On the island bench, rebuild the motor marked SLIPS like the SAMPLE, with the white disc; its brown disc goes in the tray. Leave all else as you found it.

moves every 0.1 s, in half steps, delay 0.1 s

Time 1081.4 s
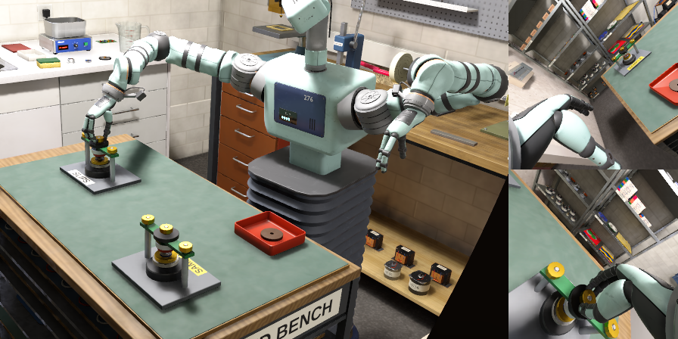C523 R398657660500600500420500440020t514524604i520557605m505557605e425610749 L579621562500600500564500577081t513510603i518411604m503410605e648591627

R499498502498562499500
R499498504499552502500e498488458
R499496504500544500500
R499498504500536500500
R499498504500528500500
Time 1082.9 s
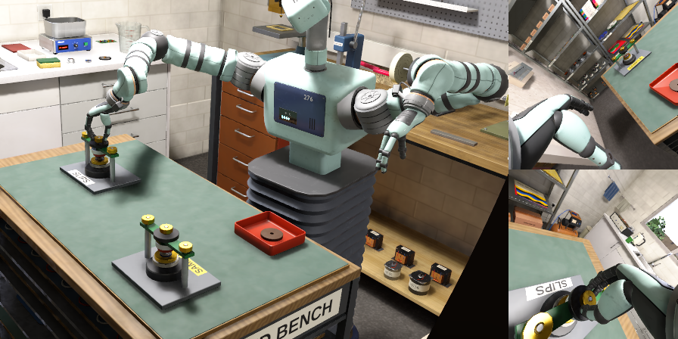C523 R398657659499600500407499537020t510524604i520555605m506557605e426604725 L579621561500600500564500577081t513510603i518411604m503410605e648590628

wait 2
R501496504
hold
Rt506514496m499492497
hold
Rt506512497i499497499m499493498
Rt502505499i499499500m500497499
Rt500499500i500501500m501500500
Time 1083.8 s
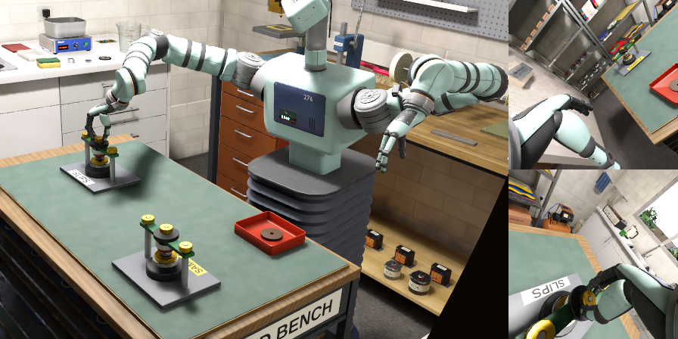C523 R398657659499600500409499542020t510524604i521556605m505558605e427603724 L579621562500600500564500577081t513510603i518411604m503410605e648590628

Rt500499500i500501500m501501500
R501498504t500499500i500502500m500502500
Rt500498500i500502500m500503500
Rt501495500i500505500m500505500
Rt502493500i500506500m500504500
Rt502495500i499504500
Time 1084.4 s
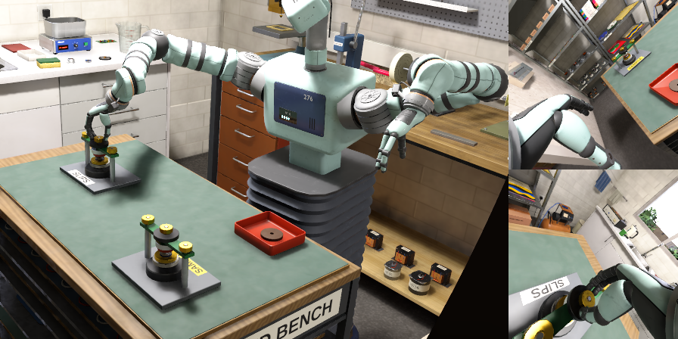C523 R398657660499600500409499542028t510520604i521559605m506561606e427603724 L579621562500600500564500577081t513510603i518411604m503410605e648590628

Ri499502500
hold
Rt501500500
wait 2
R501490502
R501480504
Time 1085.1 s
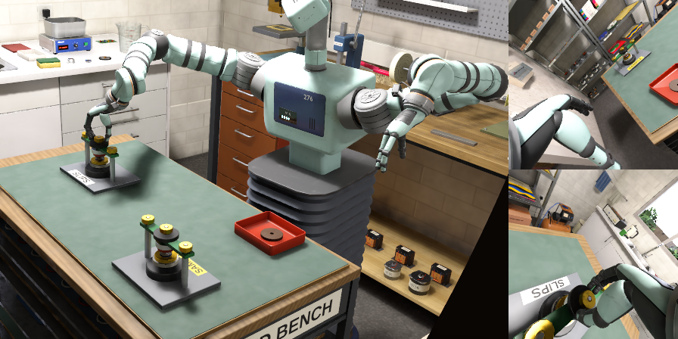C523 R398657660499600500409499542035t513515604i520563605m506564606e427603724 L579621562500600500564500577081t513510603i518411604m503410605e648590628

R501472504
R503462505500498500500t500497500i500503500m500503500
R511442514500486500500t500492500i500509500m500508500
R523430528500474500500t500486500i500514500m500513500
R542438548501470498500t500485500i500515500m500514500
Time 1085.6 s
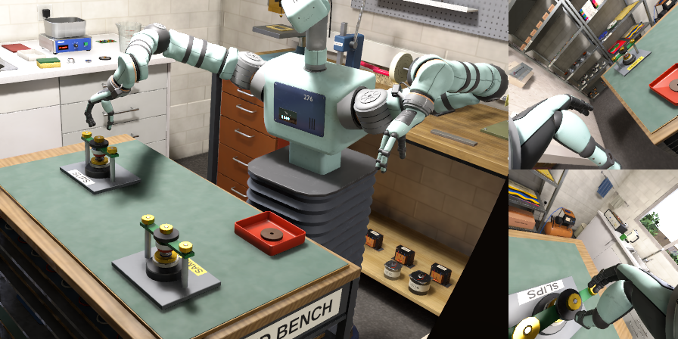C523 R400646661499600500406499535045t513511604i520569605m506569606e427599727 L579621561500600500564500577081t513510603i518411604m503410605e648590628

R556454565501470498500
R560464570500470500500
R559468568501468498500i500501500
R546474556501468498500
R532482539501472498500
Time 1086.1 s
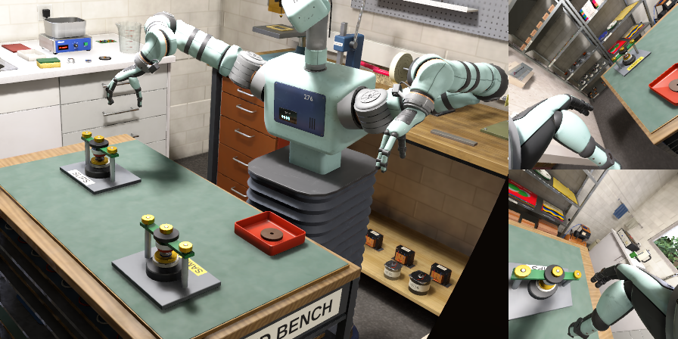C523 R414635678499600499400499506070t512498604i520581605m506580606e430594750 L579620562500600500564500577081t513510603i518411604m503410605e648590627

R517490520501484498500
hold
hold
hold
R501498502
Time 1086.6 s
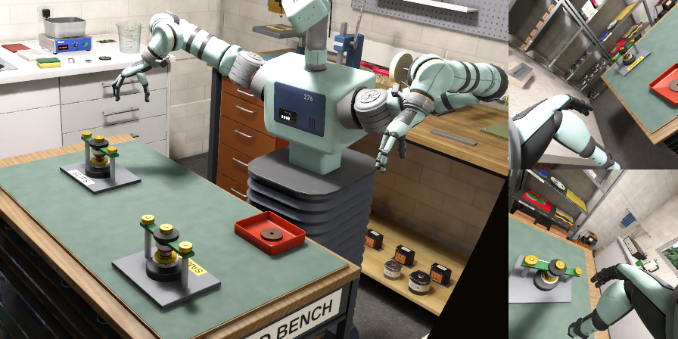C523 R417633681500600500400500495070t512498604i520581605m506580606e432594757 L579621562500600500564500577081t513510603i518411604m503410605e648590627

hold
hold
hold
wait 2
R501498502500498500500
hold
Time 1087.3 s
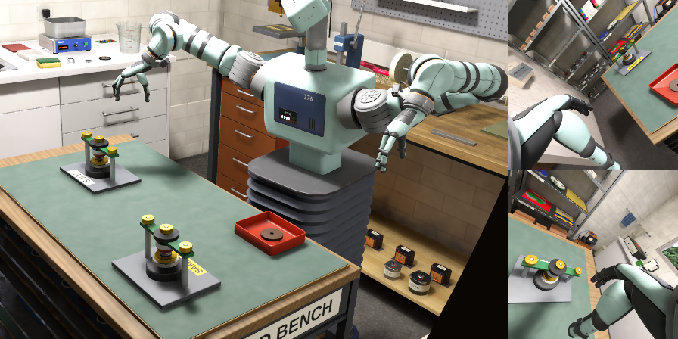C523 R417634681500600500400500495070t512498604i520581605m506580606e432594757 L579621562500600500564500577081t513510603i518411604m503410605e648590627

R501496502500500500500
hold
R501498502
hold
hold
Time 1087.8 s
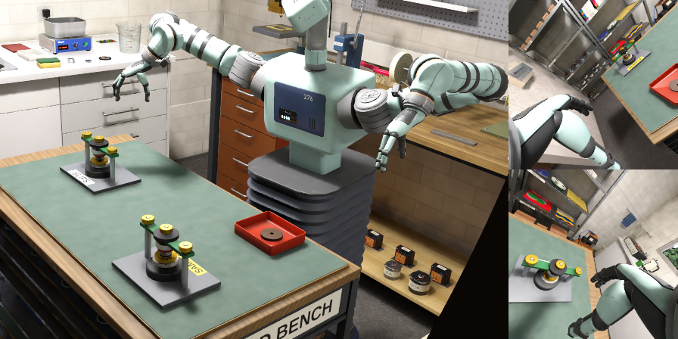C523 R418633681500600500400500495070t512498604i520581605m506580606e432594757 L579620562500600500564500577081t513510603i518411604m503410605e648590627

done
